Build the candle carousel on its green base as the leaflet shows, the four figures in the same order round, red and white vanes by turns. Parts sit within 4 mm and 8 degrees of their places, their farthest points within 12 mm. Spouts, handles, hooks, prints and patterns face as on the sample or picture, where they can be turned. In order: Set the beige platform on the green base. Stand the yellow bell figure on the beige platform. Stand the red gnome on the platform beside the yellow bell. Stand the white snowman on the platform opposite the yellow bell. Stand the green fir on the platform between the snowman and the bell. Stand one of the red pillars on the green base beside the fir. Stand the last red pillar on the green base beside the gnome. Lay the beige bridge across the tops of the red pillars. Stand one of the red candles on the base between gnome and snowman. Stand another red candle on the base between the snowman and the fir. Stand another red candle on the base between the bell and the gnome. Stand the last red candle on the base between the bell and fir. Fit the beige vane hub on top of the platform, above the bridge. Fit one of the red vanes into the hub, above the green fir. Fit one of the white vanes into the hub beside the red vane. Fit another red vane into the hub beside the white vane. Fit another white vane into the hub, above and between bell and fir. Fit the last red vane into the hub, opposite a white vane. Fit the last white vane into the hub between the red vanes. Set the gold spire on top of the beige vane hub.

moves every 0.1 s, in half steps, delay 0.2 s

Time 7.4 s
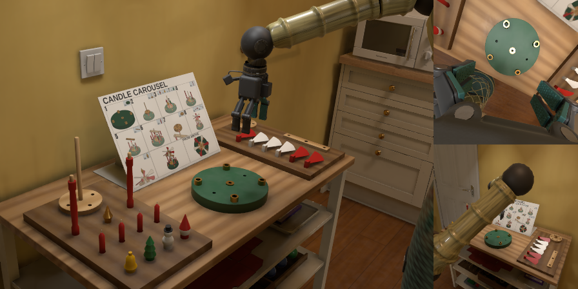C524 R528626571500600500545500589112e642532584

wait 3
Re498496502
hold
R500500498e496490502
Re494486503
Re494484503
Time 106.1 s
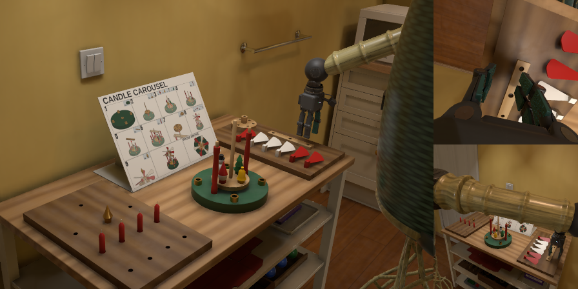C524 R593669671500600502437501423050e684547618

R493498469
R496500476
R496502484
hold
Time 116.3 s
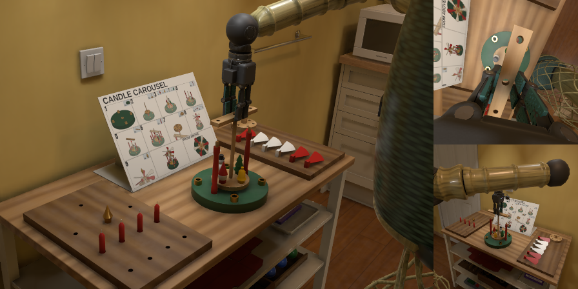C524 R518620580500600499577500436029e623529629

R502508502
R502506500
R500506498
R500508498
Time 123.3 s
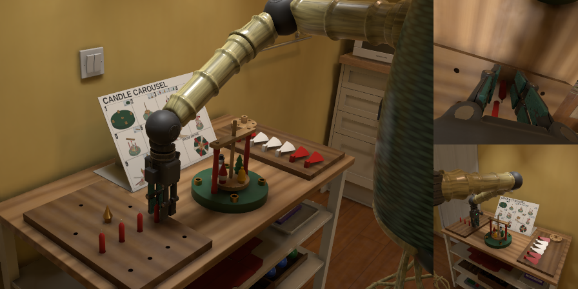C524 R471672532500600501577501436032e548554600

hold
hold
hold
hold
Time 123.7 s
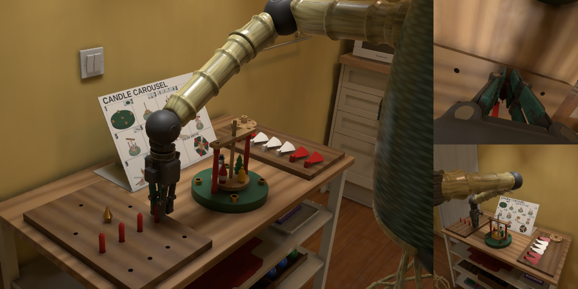C524 R471672532500600501577501436013e548554601

R500488498
R500472498
R500452500
R501440508
R502444540
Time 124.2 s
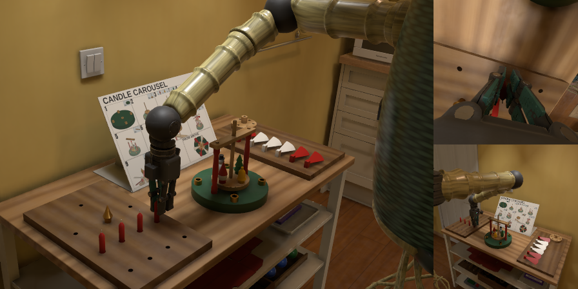C524 R471668532500600501577501436013e548552601

R504458574
R508474596e556482540
R510484599502500500500e556490538
R522488598e560492538
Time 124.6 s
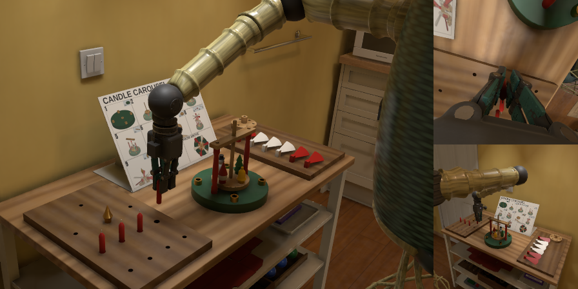C524 R472658543500600501577501436013e554545606

R534488593e566490539
R553490585
R564490578
R572492571502500498500
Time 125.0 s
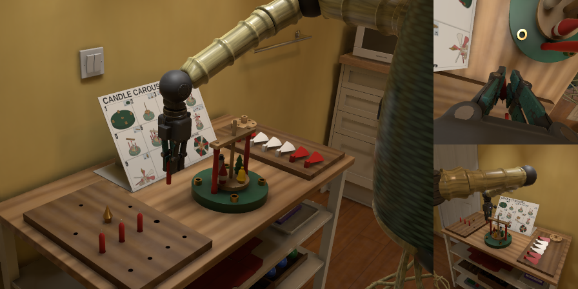C524 R478655564500600501577501437013e568542615

R571498561
R559510546
R541518532e546512515
R520522516
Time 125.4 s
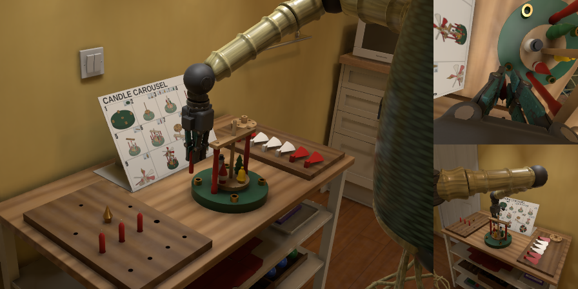C524 R493654579500600502577501437013e586540623

R507520505
R500512498
R500506496
R500502498
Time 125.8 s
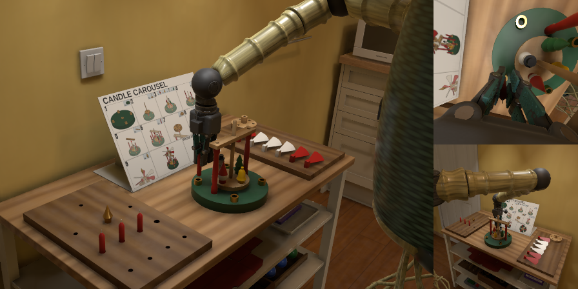C524 R497659582501600502577501437013e592542624

R500502500
hold
R498500498
hold
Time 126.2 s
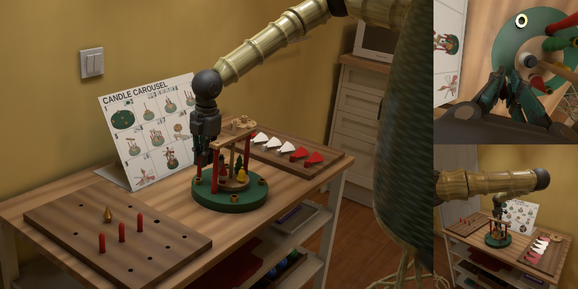C524 R497659582501600502577501437013e592542624

hold
R500498498
hold
R500500498
R500504500
R500508498498500500500
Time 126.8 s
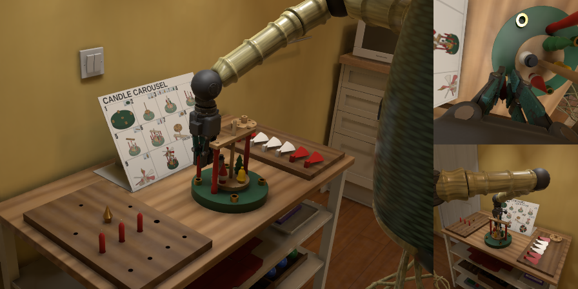C524 R497659582501600502577501437013e591542624

R500512498
R500512498
R500510500
R500508500
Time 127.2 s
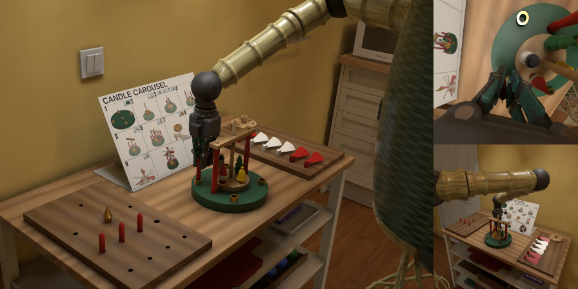C524 R497661582501600501577500437013e591543624

R502506498
hold
hold
hold
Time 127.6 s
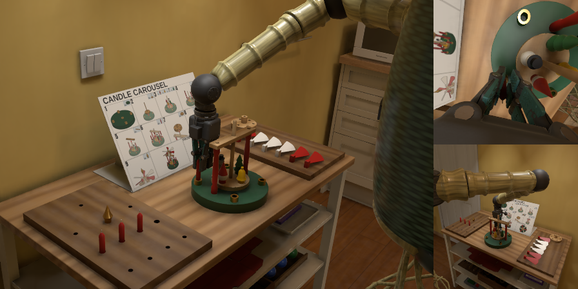C524 R497663582500600501577501437013e591544624

R500512498
R500520498
R502522498
R502524498
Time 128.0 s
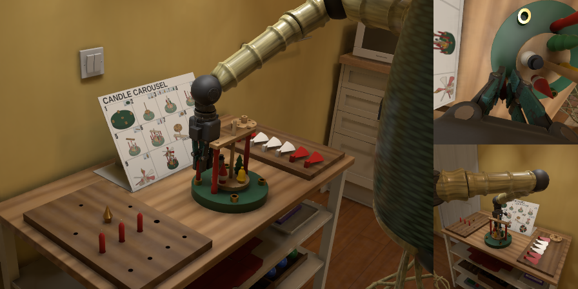C524 R497664582500600501577501437013e590544624

R500518498
hold
R500508498
R500502498
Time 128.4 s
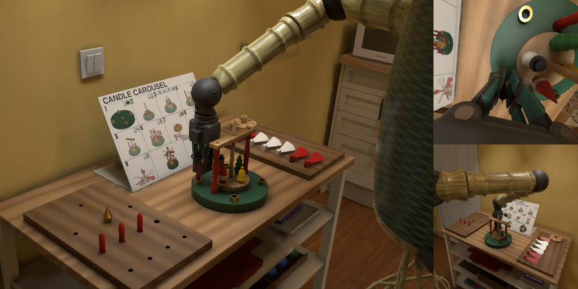C524 R497665582500600501577501437013e590545624

R500500498
R500500498500500500500
R502500498
hold
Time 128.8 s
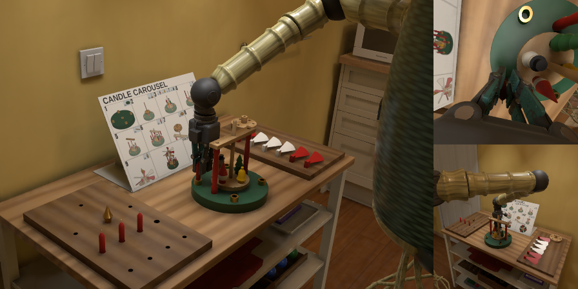C524 R497665582501600501577500437013e590545624

R502500498498500500513
hold
R500500500
hold
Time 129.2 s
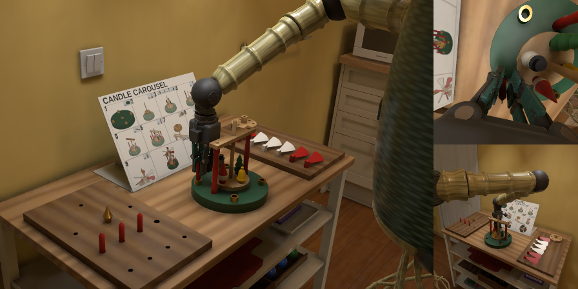C524 R497666582500600501577500436025e590545624

hold
hold
R500482498502500500506
R498462498
R489436489
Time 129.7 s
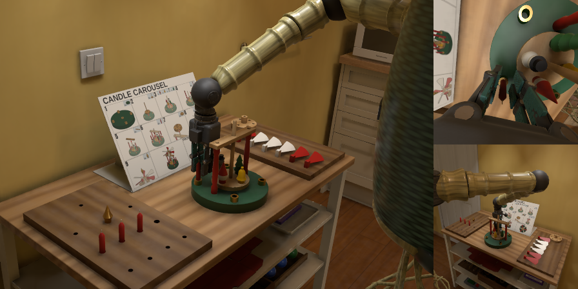C524 R497666582500600500577500437026e590545624

R477426476e496474498
R451446455
R425478435
R414498422
